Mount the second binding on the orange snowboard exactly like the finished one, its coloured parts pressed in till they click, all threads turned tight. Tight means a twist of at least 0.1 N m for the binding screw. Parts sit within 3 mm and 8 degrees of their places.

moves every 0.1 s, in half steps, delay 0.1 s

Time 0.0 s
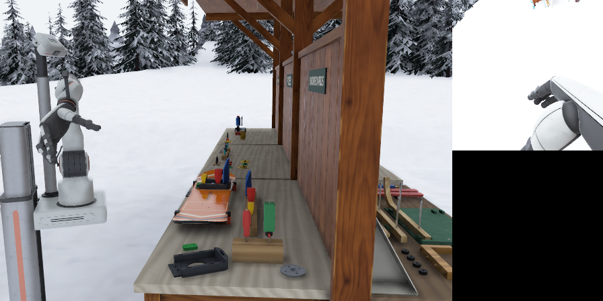C510 R376547574572541444430541441136t521485675i530648677m506649678r482650673l460647646e318512730

hold
B503497500
B511489500
R504500499 B522478500
B532469500
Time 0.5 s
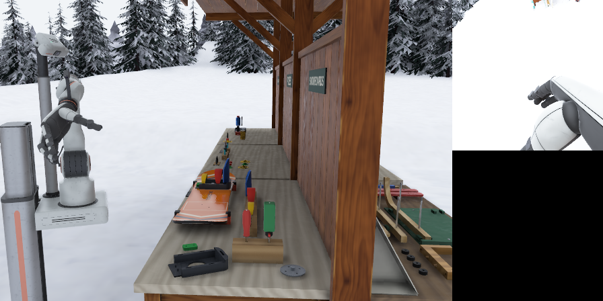C510 R381547572572541444431541441136t521485675i530648677m506649678r482650673l460647646e324512727

B538463500
B540461500
R500500500 B540461500
B536465500
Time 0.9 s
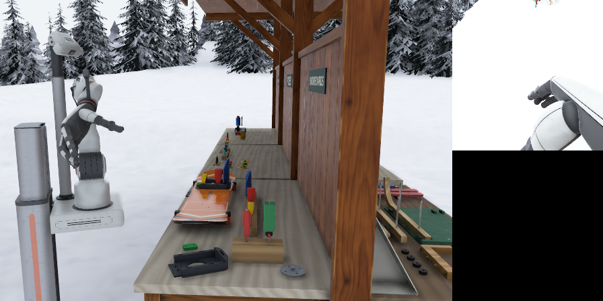C510 R401547562572541444431541441136t521485675i530648677m506649678r482650673l460647646e340512718

B528473500
B518482500
hold
hold
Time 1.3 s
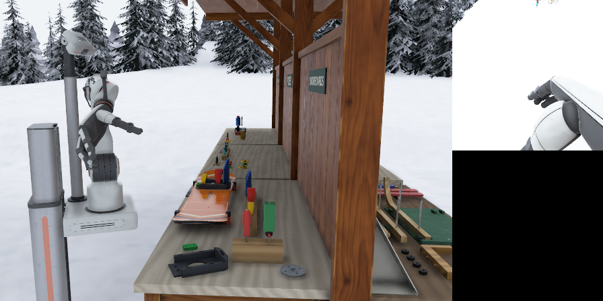C510 R415548554572542444430541441136t521485675i530648677m506649678r482650673l460647646e356512710

hold
hold
hold
hold
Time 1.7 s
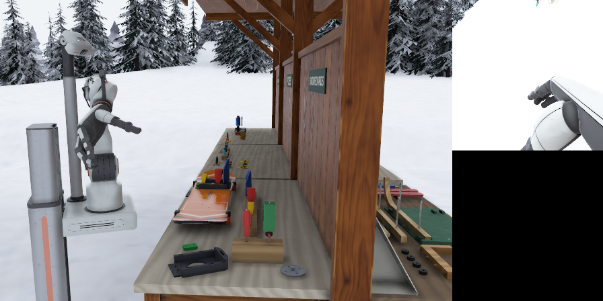C510 R414547555572541444430541441136t521485675i530648677m506649678r482650673l460647646e355512710

R500508502e500510500
R500524502e500526500
R500540500e500538500
R502550500e500542500
